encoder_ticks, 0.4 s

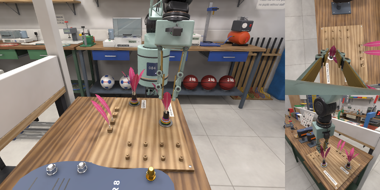R joints -2 40 102 -9 24 24, 885 9 163, 24 -6 -97, -23 -97 0, 34. Torso joints 167. Camera 1383 -77 411, -89 -1 -46, -2 100 0
2024,2500,3213,1940,2325,2315,34,167

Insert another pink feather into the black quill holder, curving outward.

2023,2492,3215,1942,2331,2314,35,167
